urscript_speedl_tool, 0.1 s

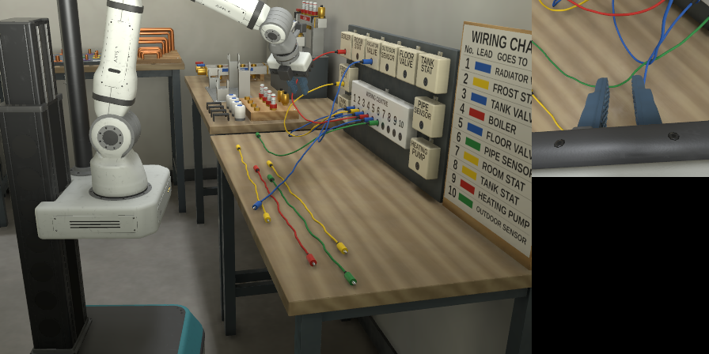R 94 301 1573, 30 80 52, 86 0 -50, 23. Base. Camera 526, 0 33 94, 100 0 0

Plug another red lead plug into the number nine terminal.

speedl(in_tool([-0.182, -0.080, 0.059, 0.41, -0.03, -0.56]), a=5)
rq_move(202)
set_base([0.000, 0.000, 0.00])
